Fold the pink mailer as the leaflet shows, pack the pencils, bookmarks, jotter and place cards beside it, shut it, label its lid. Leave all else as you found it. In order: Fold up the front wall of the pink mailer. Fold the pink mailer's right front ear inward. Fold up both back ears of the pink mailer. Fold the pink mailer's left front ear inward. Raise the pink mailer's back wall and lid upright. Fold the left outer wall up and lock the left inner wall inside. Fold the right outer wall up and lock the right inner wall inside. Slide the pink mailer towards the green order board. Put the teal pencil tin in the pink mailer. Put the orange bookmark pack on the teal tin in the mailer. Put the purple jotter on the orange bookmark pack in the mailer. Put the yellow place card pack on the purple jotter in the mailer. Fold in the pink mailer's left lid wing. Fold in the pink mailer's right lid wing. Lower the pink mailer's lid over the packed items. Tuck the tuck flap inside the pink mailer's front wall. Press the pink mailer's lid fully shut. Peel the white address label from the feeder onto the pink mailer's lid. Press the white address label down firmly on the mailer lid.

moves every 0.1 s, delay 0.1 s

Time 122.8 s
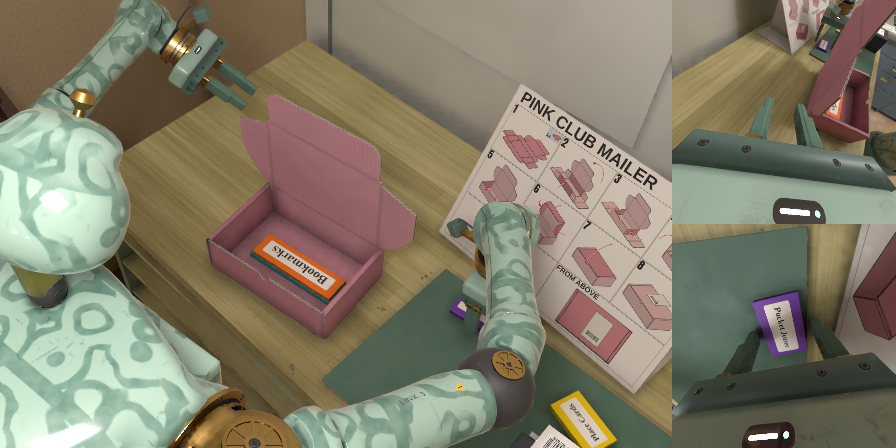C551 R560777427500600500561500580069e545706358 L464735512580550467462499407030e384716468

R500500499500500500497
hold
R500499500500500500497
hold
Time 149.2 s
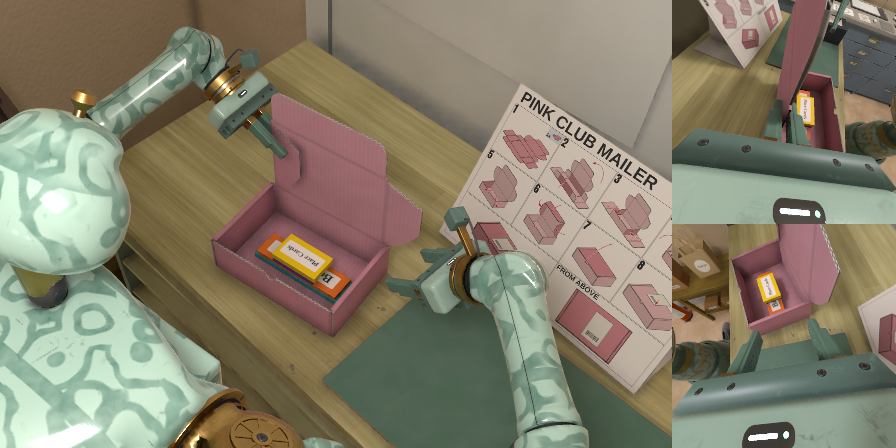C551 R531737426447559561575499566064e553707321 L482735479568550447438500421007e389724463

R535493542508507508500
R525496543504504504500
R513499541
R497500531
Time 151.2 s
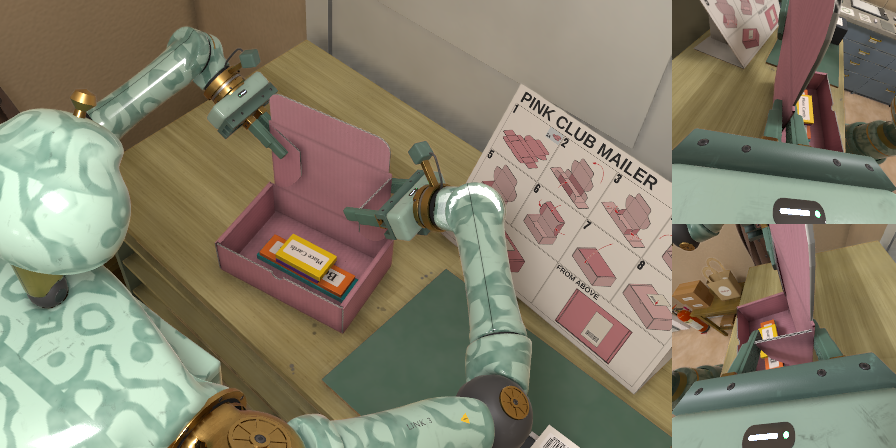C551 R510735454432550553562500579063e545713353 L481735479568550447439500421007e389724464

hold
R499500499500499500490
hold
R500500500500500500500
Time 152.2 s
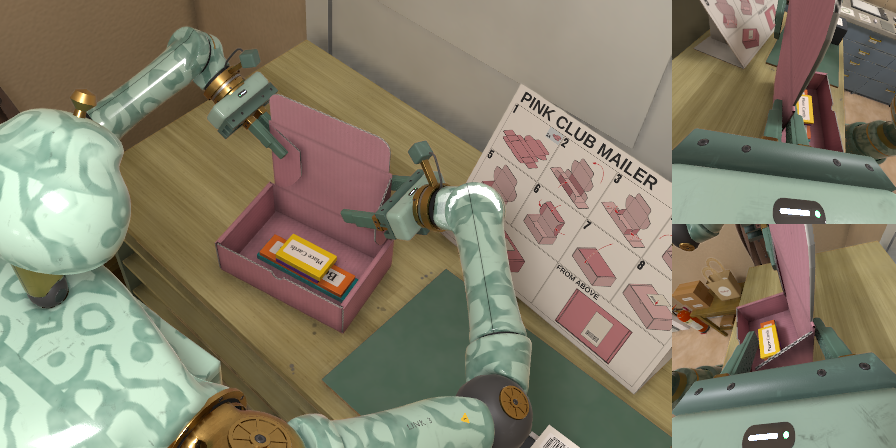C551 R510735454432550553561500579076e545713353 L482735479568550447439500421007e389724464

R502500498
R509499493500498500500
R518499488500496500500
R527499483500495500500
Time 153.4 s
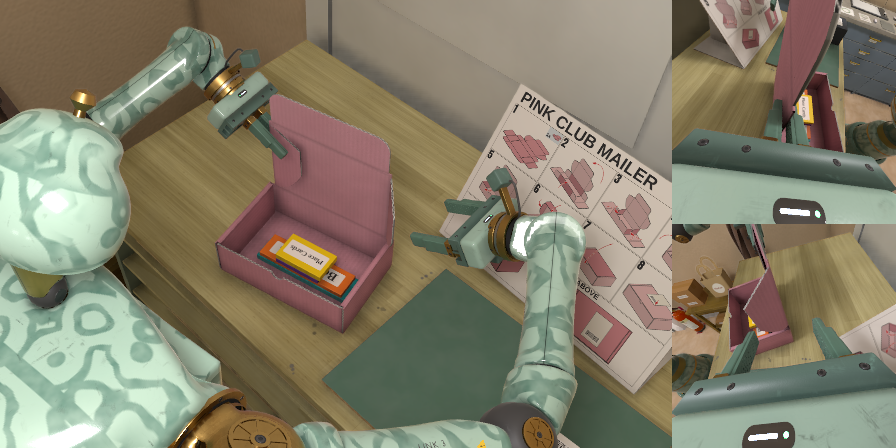C551 R537735443435550558566500575076e549710343 L482735479568550447439500421007e389724463

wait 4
R499499499
hold
hold
R497499503500501500470
R495499507500502500500
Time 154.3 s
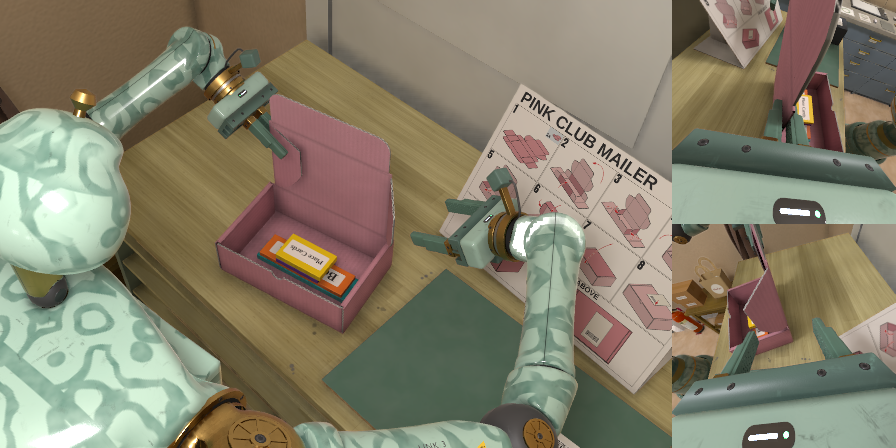C551 R536735443436550558567500574060e549710343 L482735479568550447439500421007e389724464

R493499509500502500500
R491500510500502500500
R483500512500500500500
R476500512500496500500
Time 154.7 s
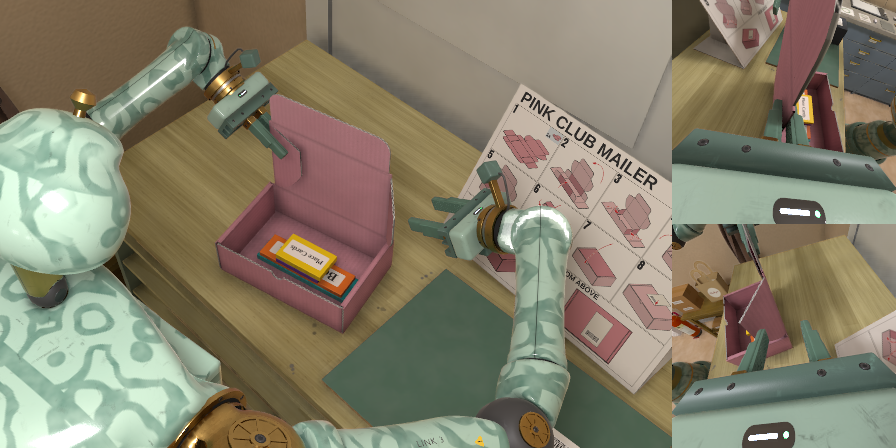C551 R532735448437550559568500573046e548711346 L482735479568550447439500421007e389724464

R471499509500492500500
R470499507500490500500
R471499510500490500500
R473499513500491500500
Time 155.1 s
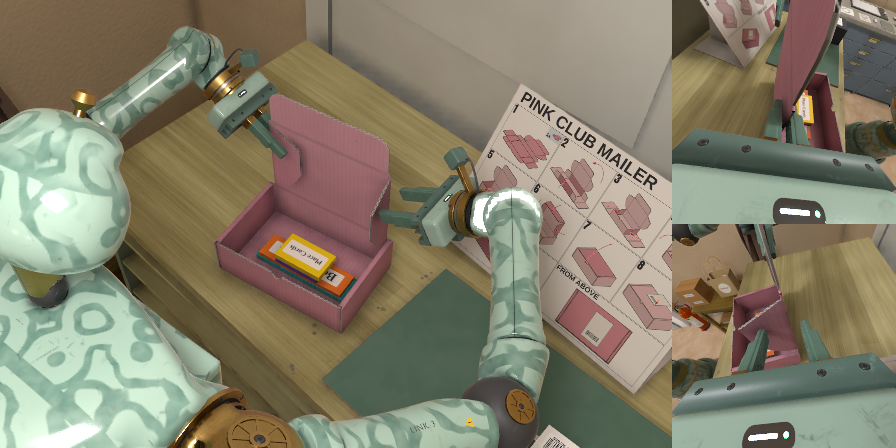C551 R519735452429550550557500582046e545711355 L481735479568550447439500421007e389724464

R478499514500494500500
R483499513e493496515
R491500507
hold
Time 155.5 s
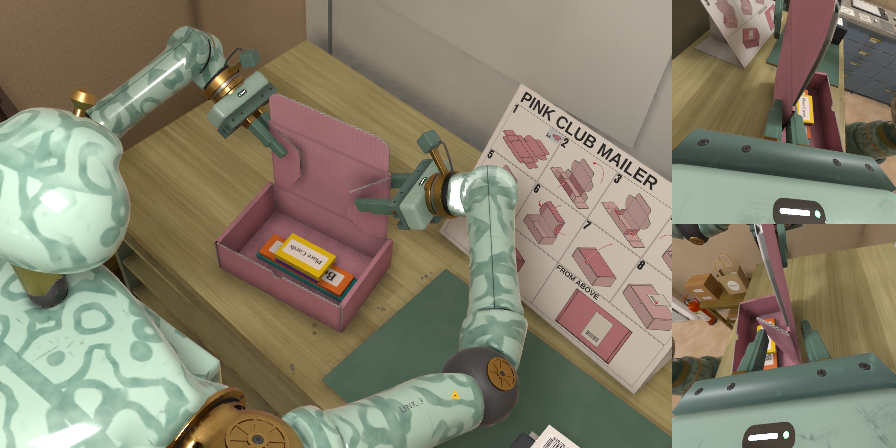C551 R512735458426550546553500585046e541710361 L481735480568550447439500421007e389724464

R500499500
hold
R500499500500500500460
R501499502500500500460
R503499503501500500463
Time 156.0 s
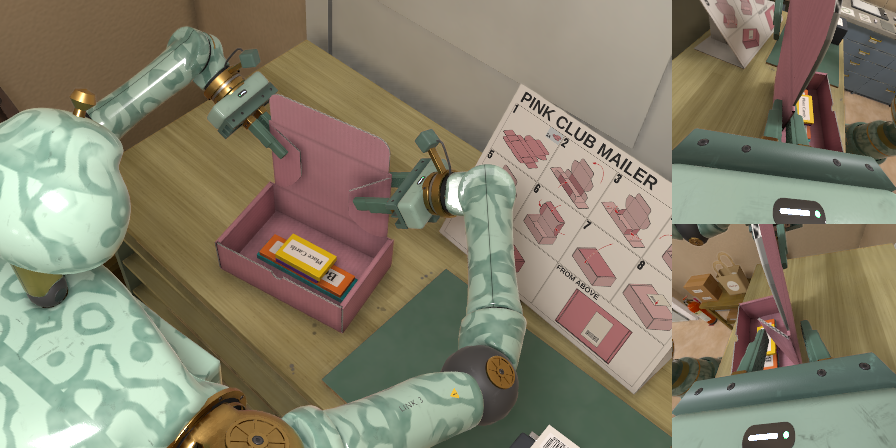C551 R512735458426550546553500585022e541710362 L482735479568550447439500421007e389724463

R502500502
R501500501500501500500
hold
hold
hold
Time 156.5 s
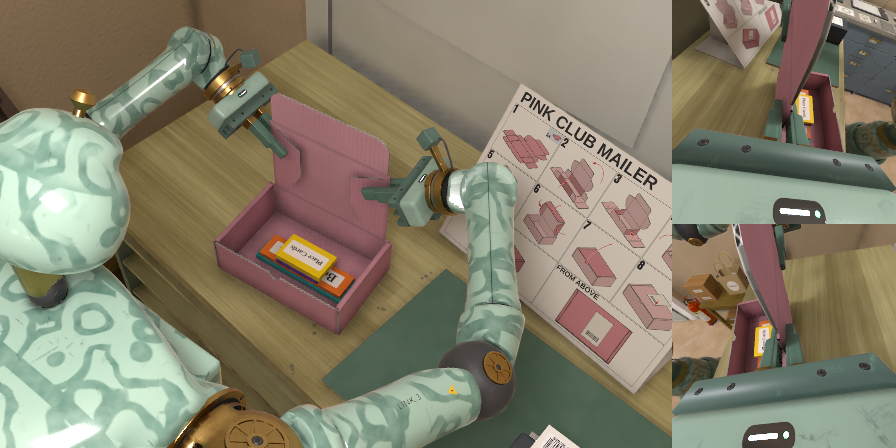C551 R513735459426550546552500585006e541710363 L482735479569550447439500421007e389724463

hold
L501499501500496500509
L502499502500492500500
L501500501
L501500500500498500500
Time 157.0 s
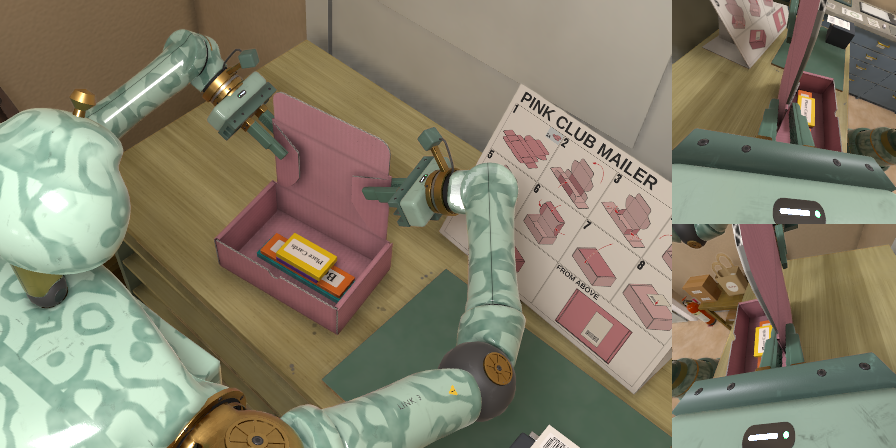C551 R513735459427550546553500585006e541710363 L482735480572550452445500417016e387726463

hold
hold
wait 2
L500500499500500500484
hold
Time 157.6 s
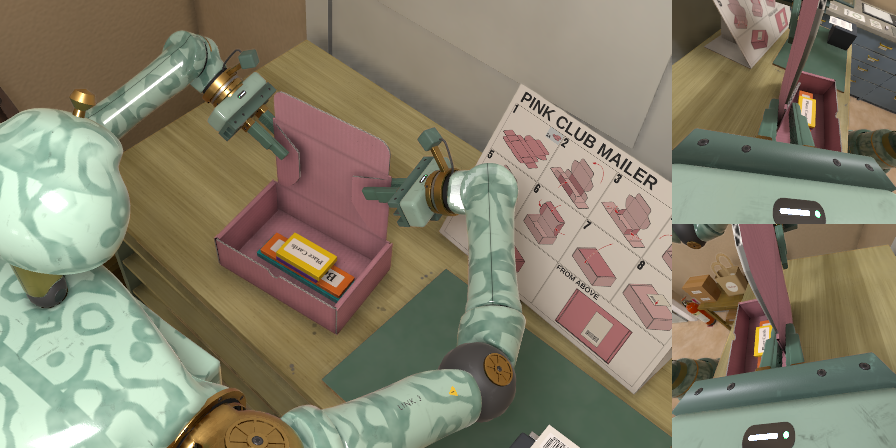C551 R513735459426550546553500585006e541710363 L482735480572550452445500417009e387726463

L500500500
hold
hold
hold
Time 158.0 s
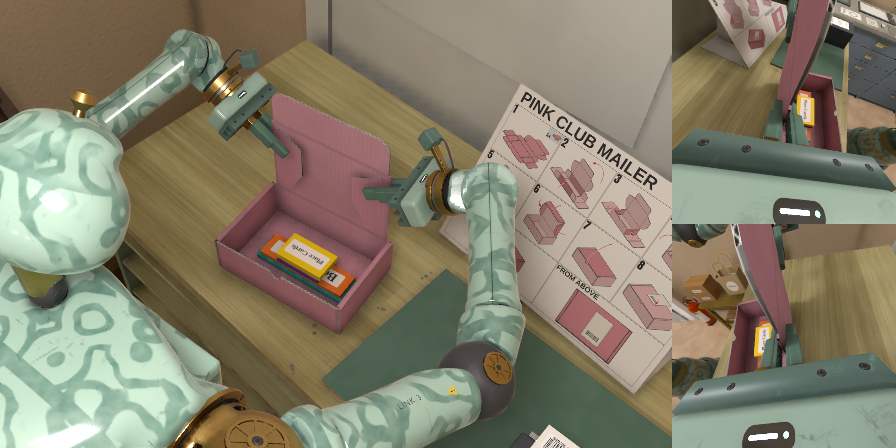C551 R513735459426550546553500585006e541710363 L482735480571550450443500418006e388725463

R500499500500500500500
hold
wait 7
R500499499500500500519
hold
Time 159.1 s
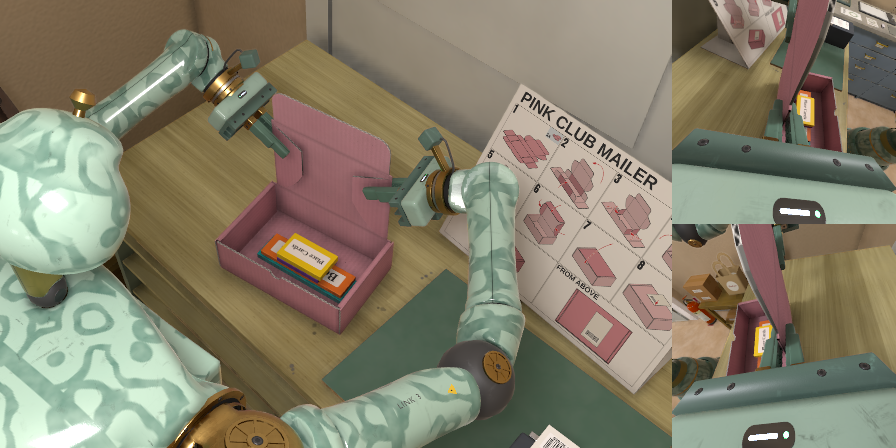C551 R513735459426550546552500585009e540710363 L482735480571550451443500418006e388725463

R500499500
hold
R505500496
R515500487500501500500
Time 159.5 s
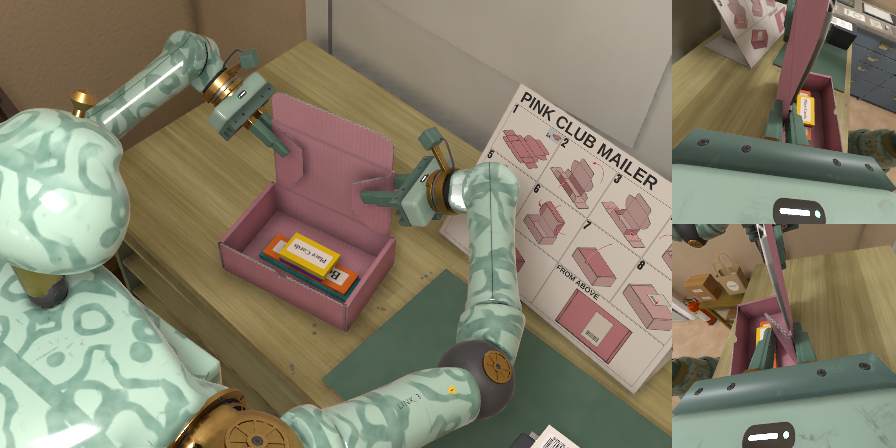C551 R514735459426550546552500585026e541710363 L482735480572550452445500417006e387726463

R526499478499502500500
R534499471498502500500
R526497466492506499500 L498500498503499498500
R508493464483513497500 L496500494508499495500
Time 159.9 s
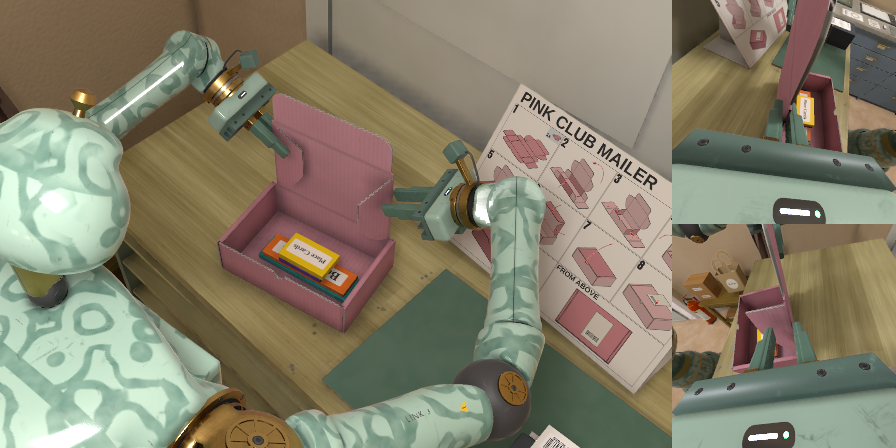C551 R525735448428551547555502583025e547709351 L482735480572550452444501417006e387726462

R493489462476518496500 L491503487515500490500
R485488461472521496500 L486506479523500485500
R482488461471523496500e514460474 L483511474529500481500
R481488462471523496500e509460485 L482517471533501478500
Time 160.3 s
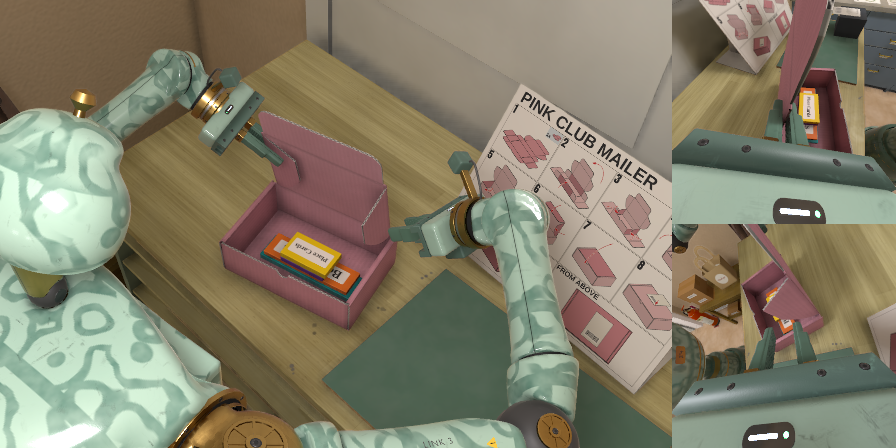C551 R522731432445572543577524559025e555695336 L478736473582546467449533421006e374739452

R477490469472524495500 L483522472534502478500
R470494482474525494500 L486524476532501480500e485537434
R461499498478527492500 L489521484526500484500e494528442
R453503511481528490500 L493516491518500488500
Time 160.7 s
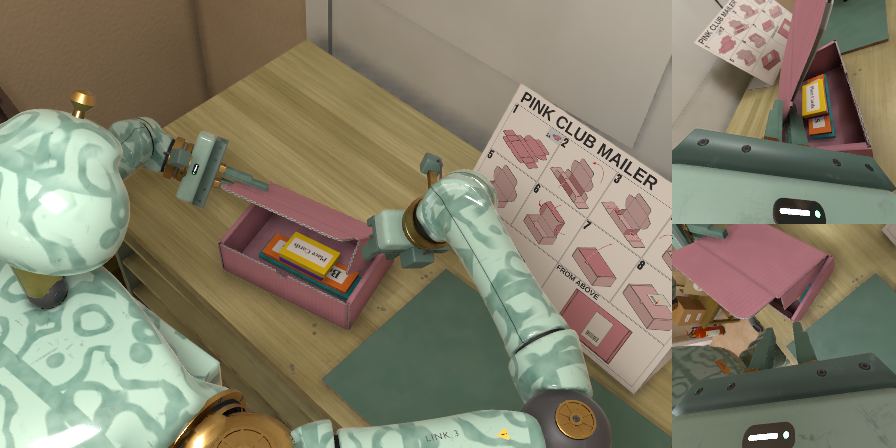C551 R511727421465589528594532513025e555680342 L471745463595529486467580450006e366754425

R449505518482529489500 L496510495510501493500
R448506520482529489500
R450505518484528489500
R453504516486527490500
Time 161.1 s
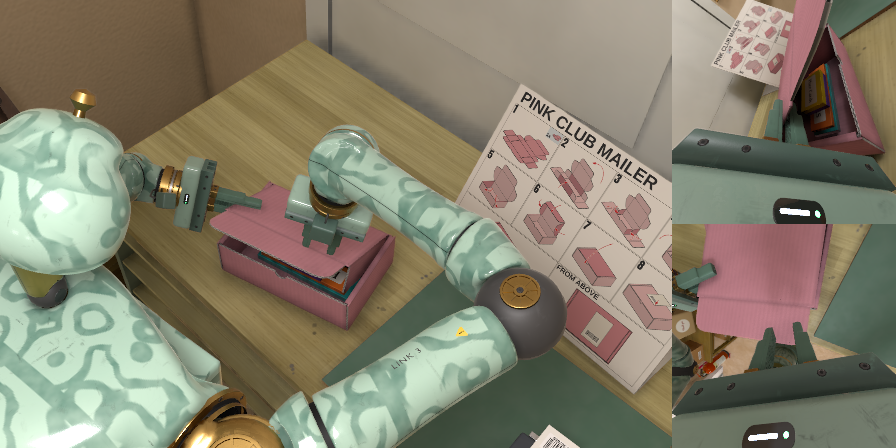C551 R489730429490599511593513466025e537664372 L470749461597523489475589461006e366756420

R463511508490520493500
R477524495495509497500
R489531489500502499500
R496530492504499498500
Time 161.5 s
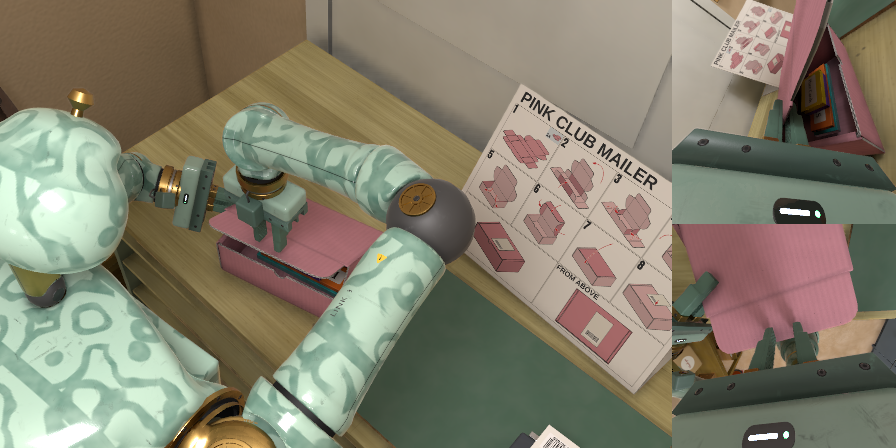C551 R475737431501600500583499444025e525662383 L470749461597523489474589461006e366756420

R499526498507499496500
R502524503509500494500
R505522507511500493500
R508520510511499493500 L500498499
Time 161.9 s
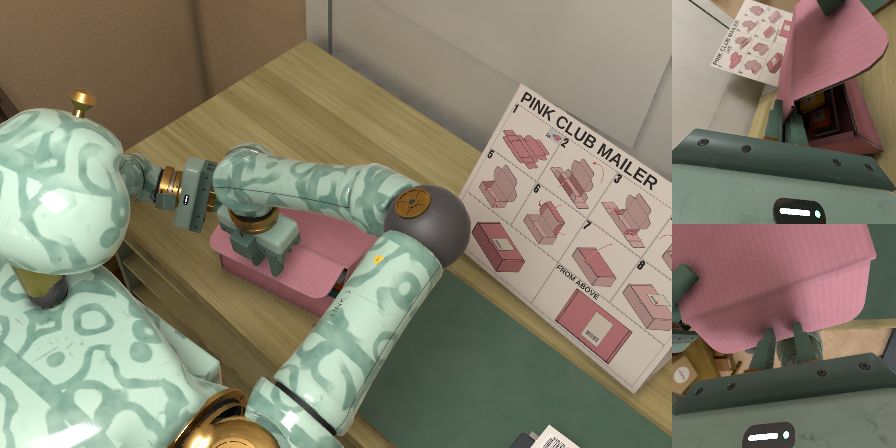C551 R475748431508599511583499444025e523666385 L470749461597523489474589462006e366756420

R510516513511499493500
R511513515511500493500
R511509515511500493500
R511504515511500493500
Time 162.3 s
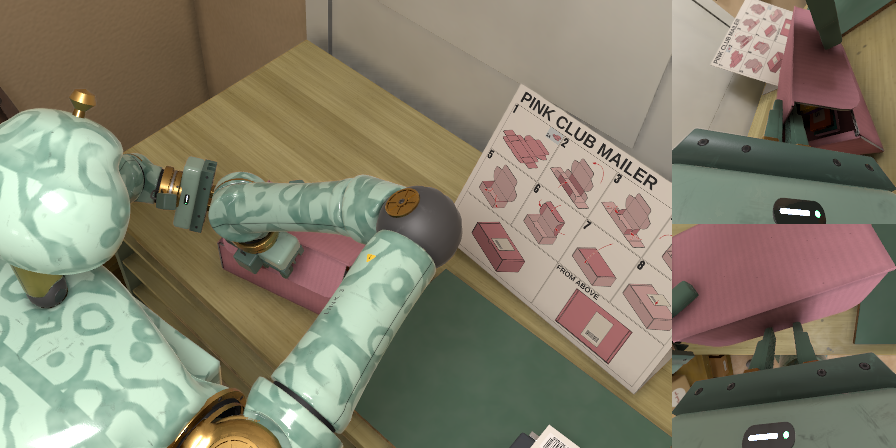C551 R479755436518594528583500444025e522668387 L470749462597523490475589461006e366756419

R508501512508500494500
hold
hold
hold
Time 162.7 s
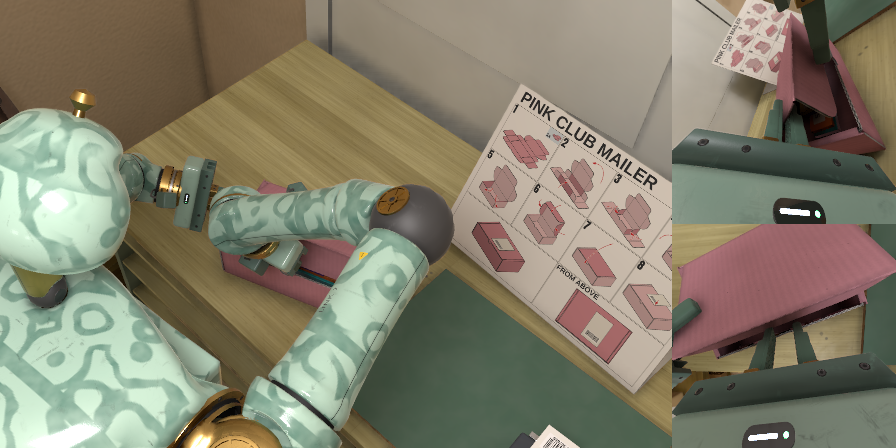C551 R481755439524590536583500444025e520668388 L470749462597523490475588460006e366756419

R503499498496492503500 L499504495505502497500
R504500495492485505500 L498508494509502495500
R503503495495489503500 L498511493511501495500
R501505497 L498512494512501495500
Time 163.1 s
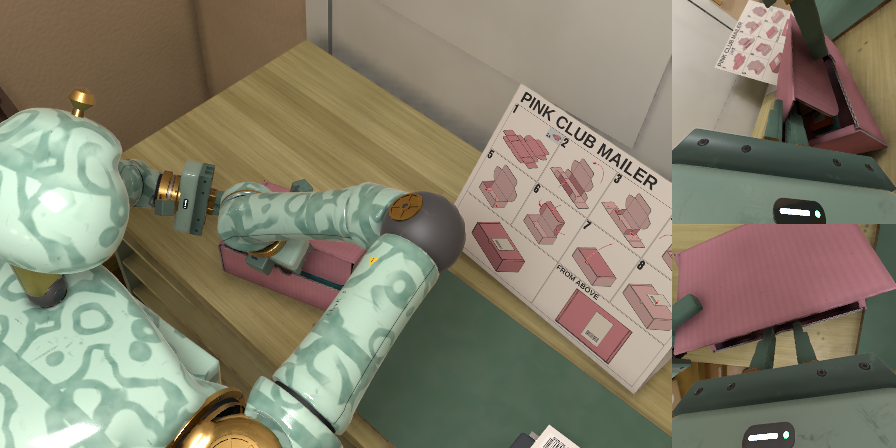C551 R482756438516594532590500456025e525670384 L470751461598519492479593468006e366758414

R499506498 L497512495512502495500
R499506498 L498511495511502495500
R501507500498500501500 L499507496
R502508503495500503500 L499503497502502499500
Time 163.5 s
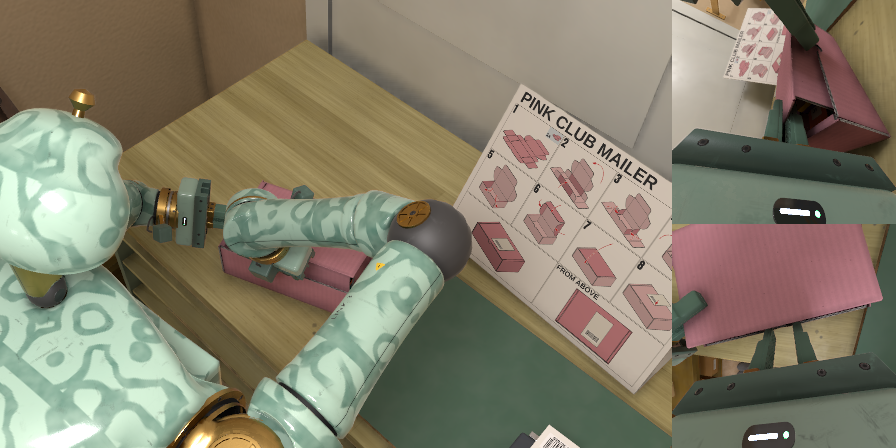C551 R481759436515594531590500457025e526672385 L469755459599513495487598483006e368759408

R502509504495500503500 L499501498501502500500
R502509503 L499501498
R502506502499501500500
R503506502
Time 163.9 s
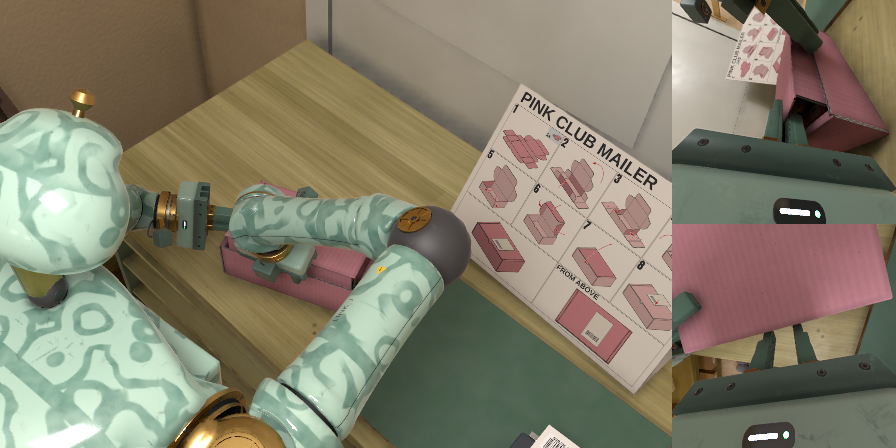C551 R481762437512596526591500457025e526675385 L469755459599512495487598484006e368759408

hold
R503506502
hold
hold
R502494498499497500500
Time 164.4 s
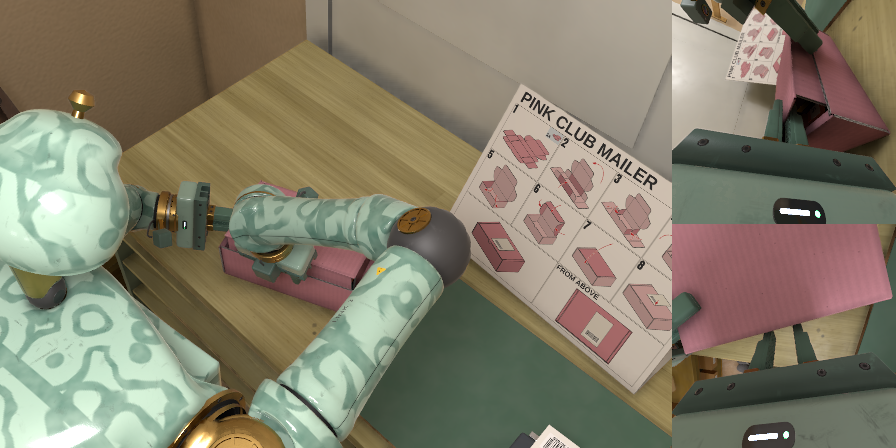C551 R481762437512596525590501457025e526675385 L469755459599512495487598484006e368759408

R501481495499495500500
R499464496499497500500
R497455499498499501500
R501464510497500501500
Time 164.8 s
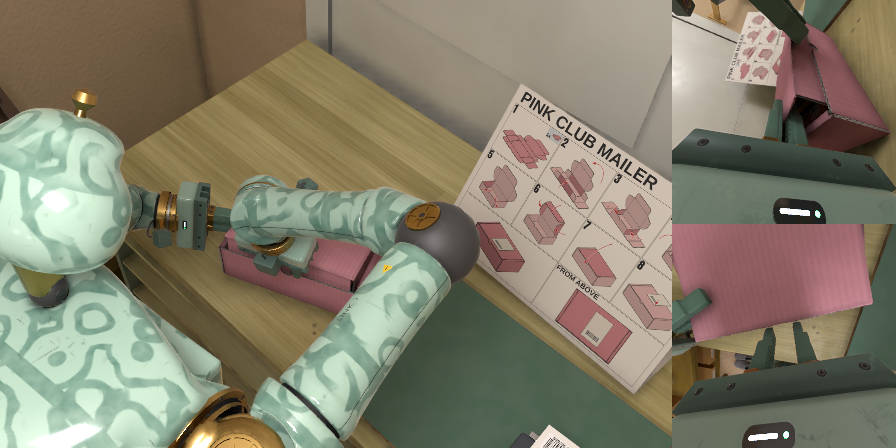C551 R481751436510596525592500461025e527666382 L469756459599512494487598484006e368759408

R506478522497500501500
R510491532497500501500
R512500535498500501500
R508508524
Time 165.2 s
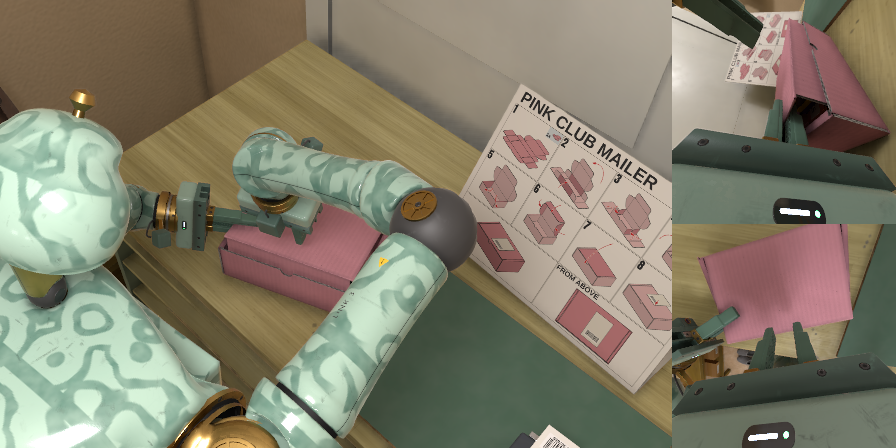C551 R484743446508598520592500461025e524667385 L469756459599513493487598484006e368759408

R503515510500500500500
R500520500
R499520496
R499512496
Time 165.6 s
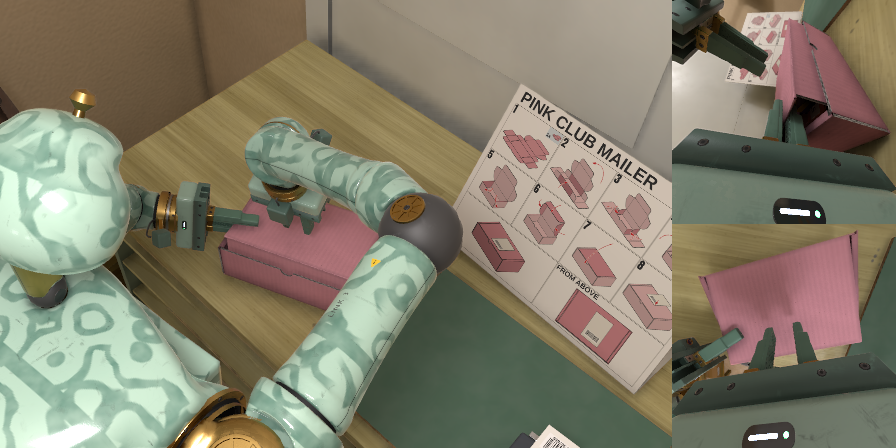C551 R485750450508598519592500461025e523672387 L469756459599513493487598484006e368759408

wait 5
R500500500
hold
R500500500
hold
hold
L500499499500500500511
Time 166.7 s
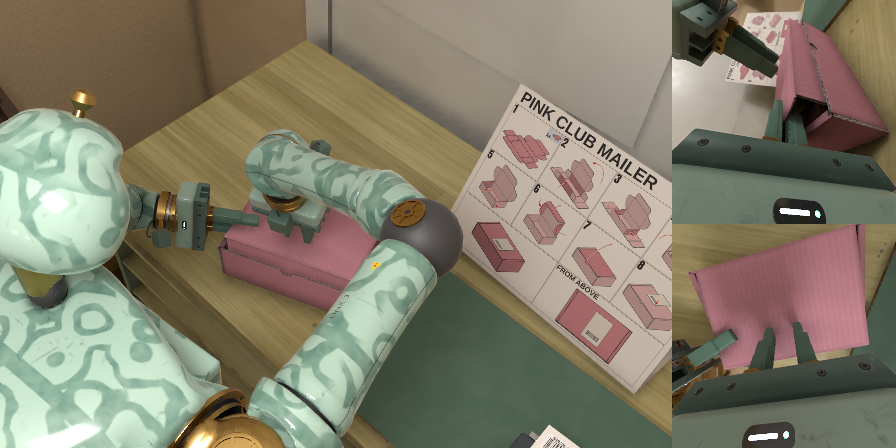C551 R485752450508598520592500461025e523673387 L469756459599513493487598484006e368759408

L498498500
L491499503
L482499507
L473497511e483495503
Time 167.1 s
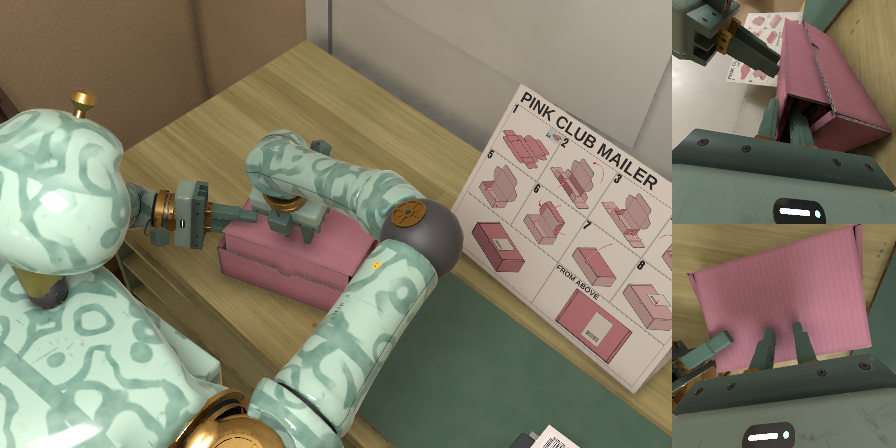C551 R485752450508598520592500461025e523673387 L466755460599513493487598484017e365759409

L467493514e480493505
R500502499 L468488515
R500506498 L473484515
R499511498 L481482514
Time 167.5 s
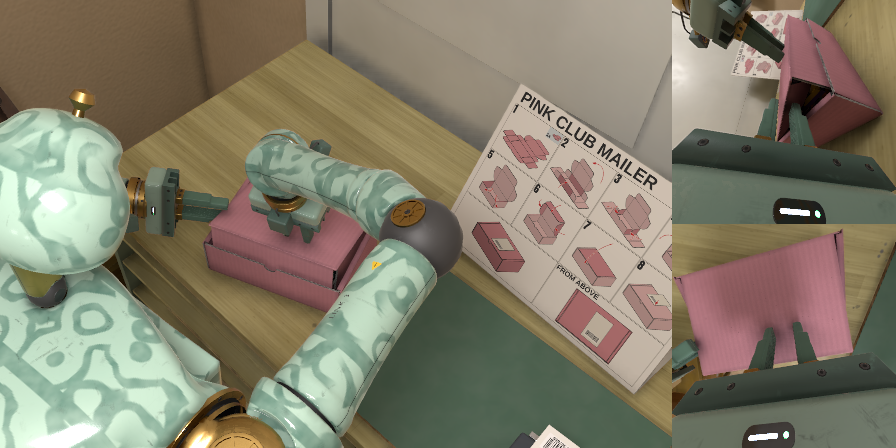C551 R485753450508598520592500461025e523674387 L453751466599513493486598484017e356755412

R499515498 L489483511
R500516498 L495489505
R500515499
R500511499
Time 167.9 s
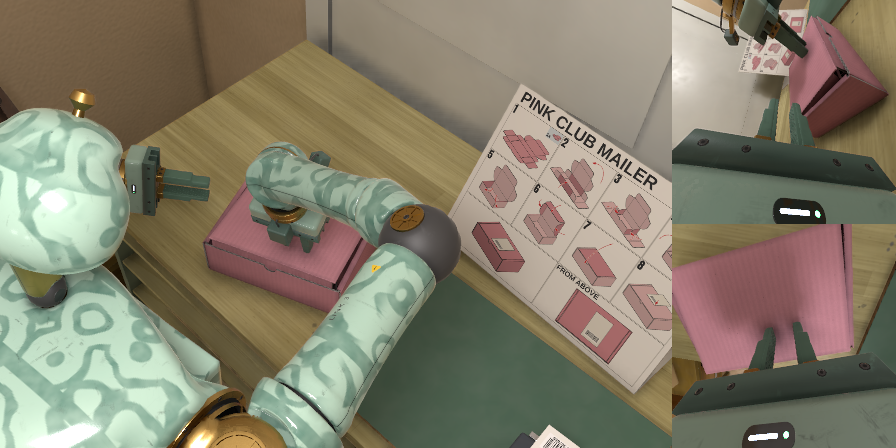C551 R485759449508598519592500461025e523678387 L448746470599513493486598484017e353753416

R500508499
L500500500
hold
R500504500
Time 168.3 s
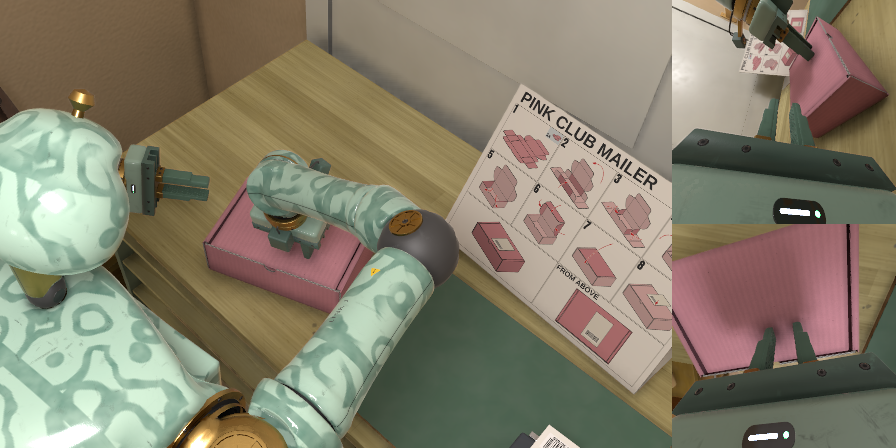C551 R485761449508598520592500461025e523679387 L448746470599513493486598484017e353753416

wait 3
L501500501
hold
L501500501
hold
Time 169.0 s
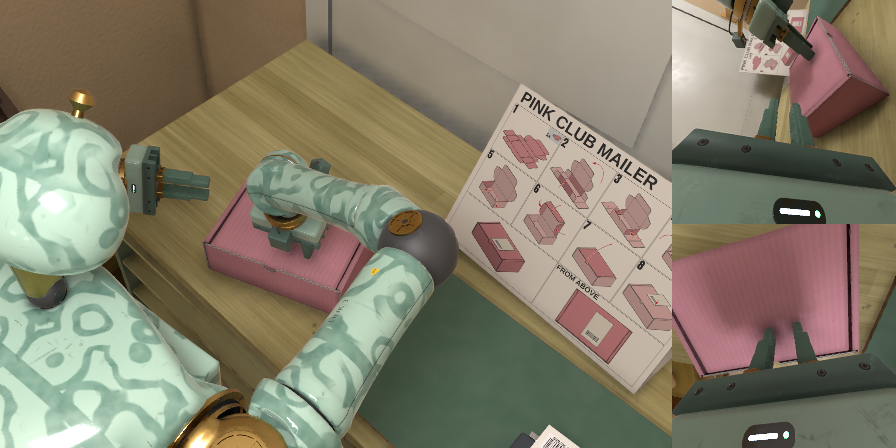C551 R485761449508598520592500461025e523679387 L449746470599513493487598484017e353753416

hold
hold
R500490500500500500520 L502500502493494505483
R501476499 L505500505484487511500
R507467493499504501500 L506499505478481515500e490493508
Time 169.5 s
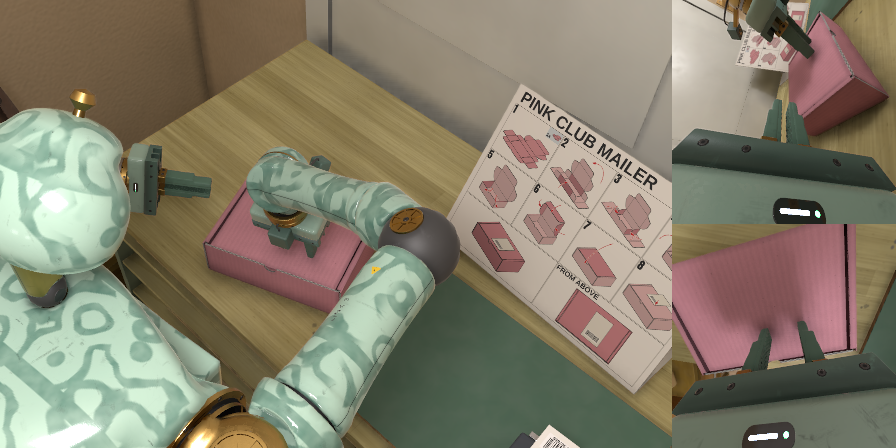C551 R485756449508598520592500461045e524675387 L450746471598521501481594471000e351752417

R515467485497509503500 L506500504475478517500e495493514
R529475475495516505500 L507500505473477518500e503493523
R542485465492522507500 L506500506472476518500e511492532
R549491459491526508500 L505500505471475519500e518490540
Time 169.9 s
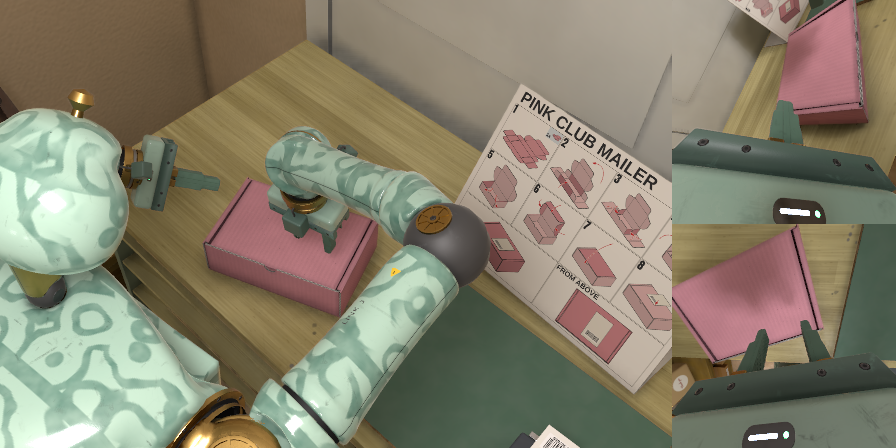C551 R497746439505599511581503441045e533667377 L453746473585550517475567431000e352749426

R550491457490528507500 L505500504470475519500e524485547
R550492456489529505500 L504500503470475519500e527478550
R551493456489529504500 L503500502470475519500e529471551
R551495457489528503500 L503499501471475519500
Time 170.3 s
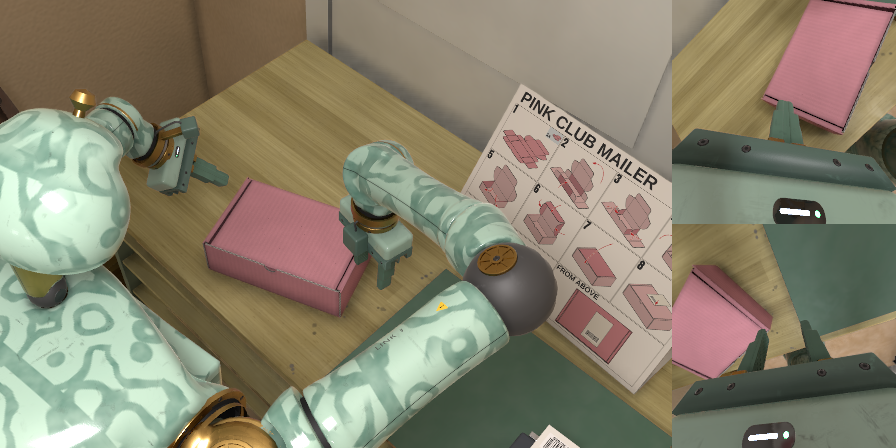C551 R519742420498600496549498413045e545662359 L455746474559579515493524403000e363740447

R551496456488528502500 L503498500471475520500
R550497456487528501500e515506466 L503496500475478517500
R550499456487528500500e515515468 L502496500480483513500
R551501456486528498500e512515471 L501497499487489508500
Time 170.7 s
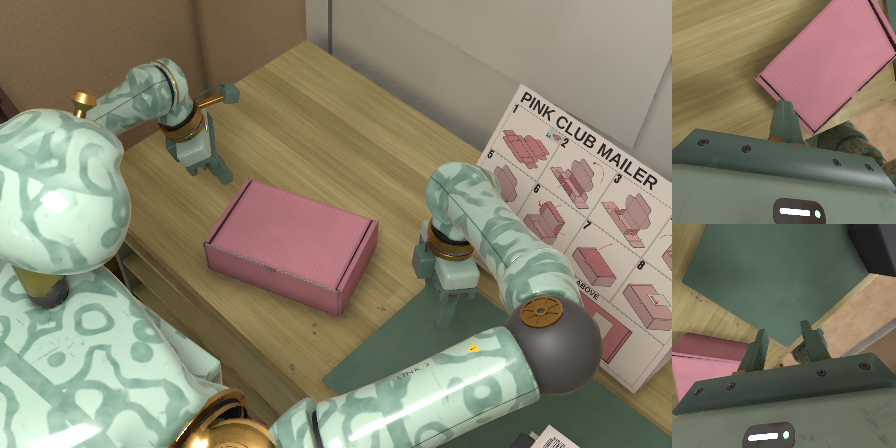C551 R541741401490598480509481402045e552664343 L456746475534594497523489403000e374725463

R551502456486527497500e509514476
R551504456485527496500e507514481
R550505457485526495500e504512487
R550506457485525494500e503510492
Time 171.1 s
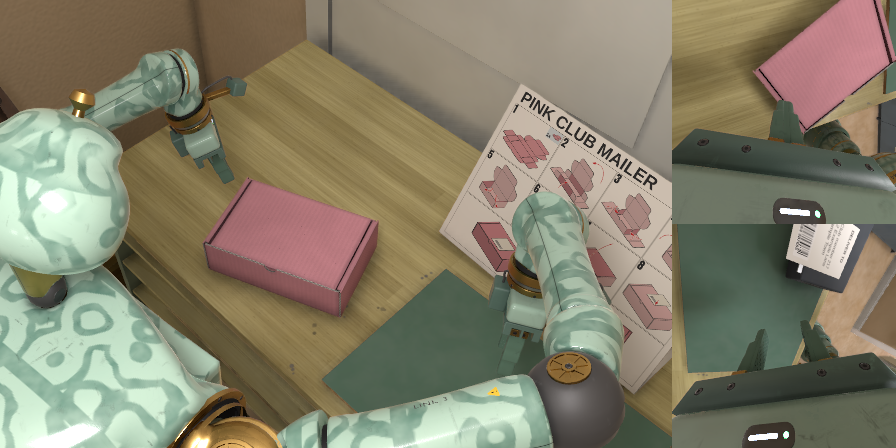C551 R563743382484592465470462413045e555670335 L456745474531595494527485405000e375724463

R549507458485524493500e502512497
R540506465487520494500e502514502
R529504474490515495500e501511504
R517502485494508496500
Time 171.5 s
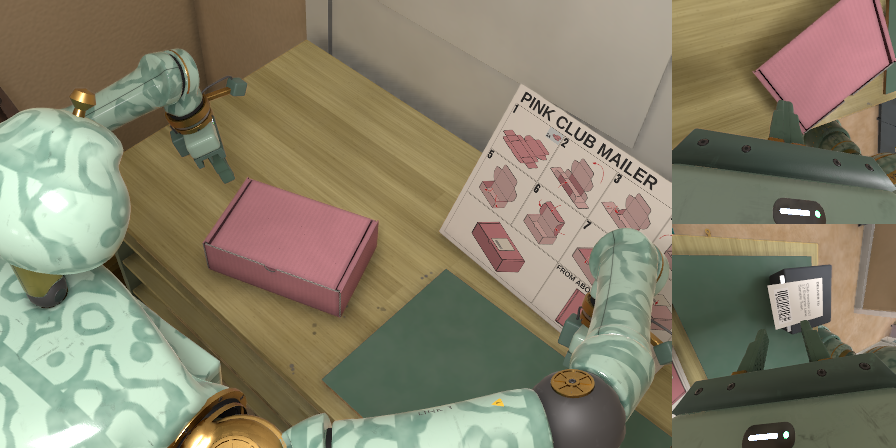C551 R580746367478586454443451435045e556675334 L457745474531595494527485405000e375724464

hold
hold
R500500499500500500500
hold
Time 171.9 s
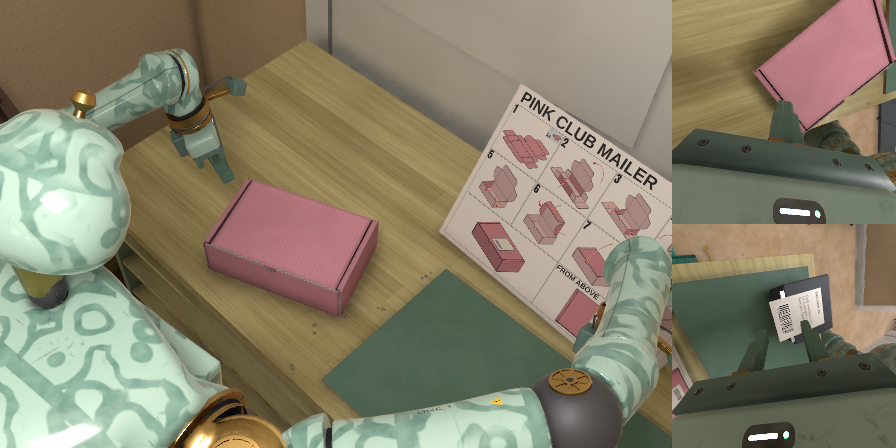C551 R582746366479585453441450437045e556676335 L456745474531595494527485405000e375724464

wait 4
L500500499
hold
hold
R495510497
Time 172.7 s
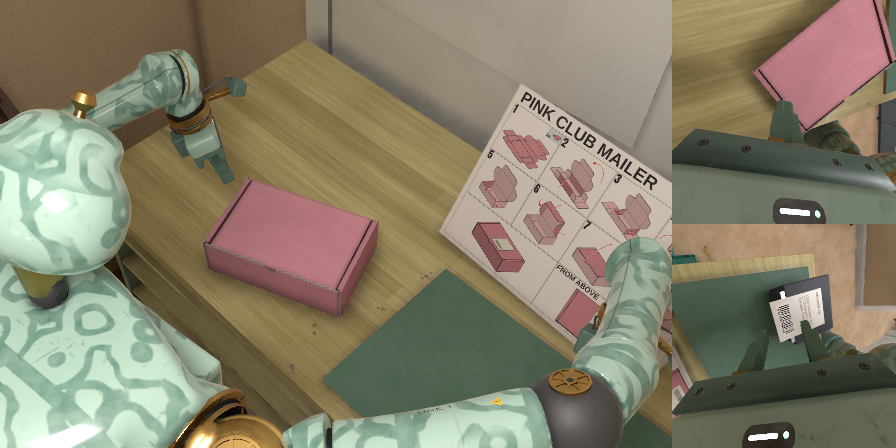C551 R582746366479585453441450437045e556676335 L457745474531595494527485405000e375724464

R490520493499499500500
R489522491
R491520492 L500499499
R492519492
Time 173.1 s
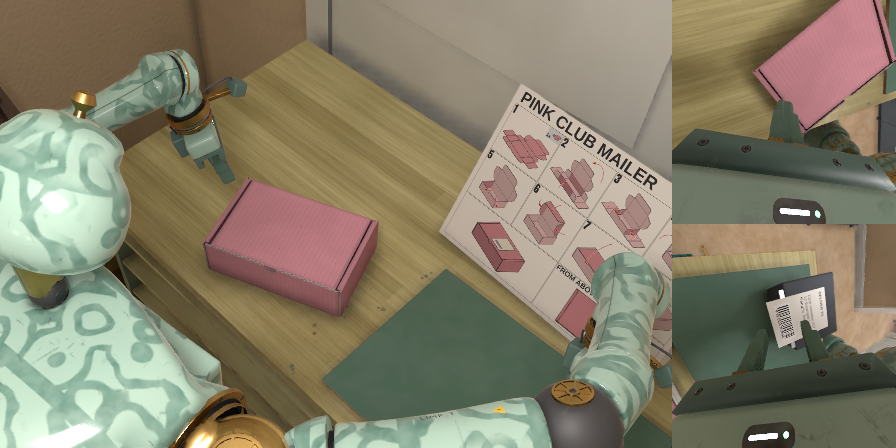C551 R578754363479585452441450437045e556679332 L457745474531595494527485405000e375724464

R493515493
R496505495
R498494497
R497488498
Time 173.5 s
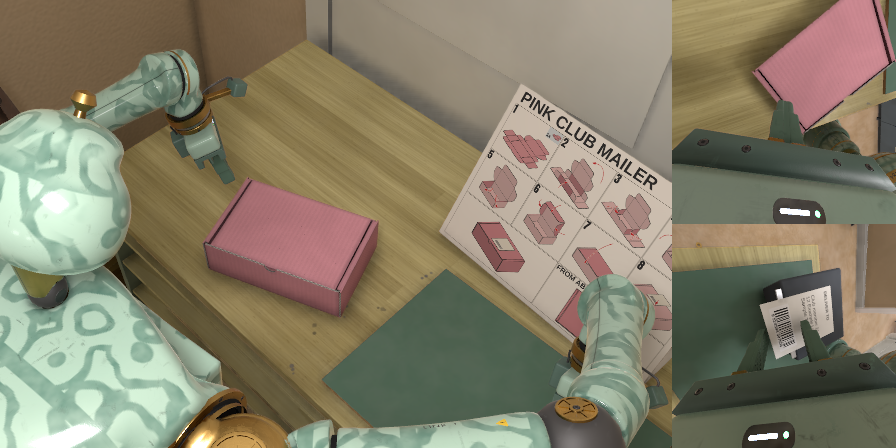C551 R576758360479585452441450437045e557680329 L457745474531595494527485405000e375724464

R496487496
R497492497
R499498498
hold
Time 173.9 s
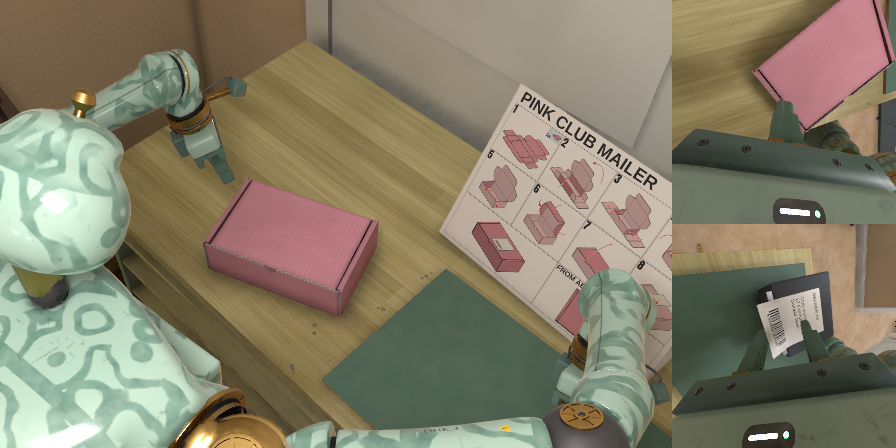C551 R575754360479585452441450437045e557678327 L457745474531595494527485405000e375724464

hold
R499501499500500500460
R499502499500500500460
R498502498500500501460
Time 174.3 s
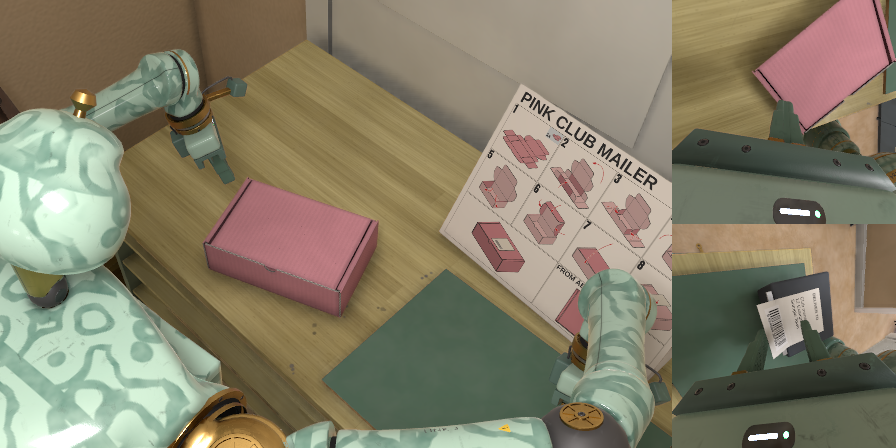C551 R576754360480586452441451436025e557678327 L457745474531595494527485405000e375724464

hold
L499499498
hold
hold
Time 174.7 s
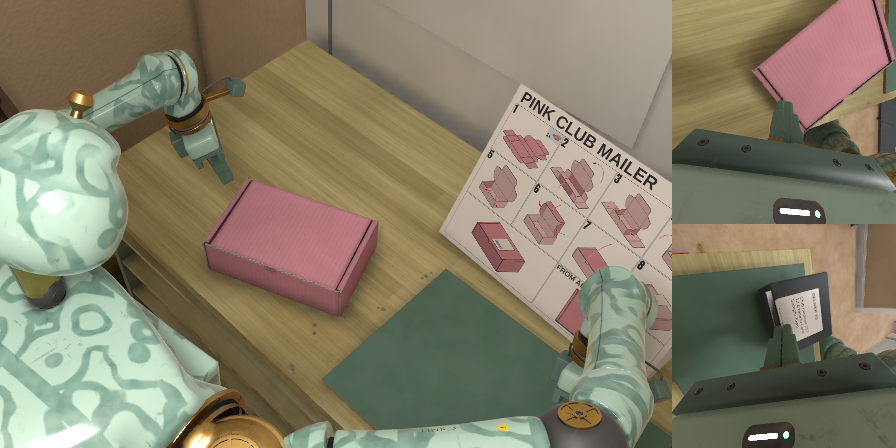C551 R575753360479585452441450436000e557678327 L456745474532595494527485405000e375724464

hold
hold
hold
R498497496
R496488494
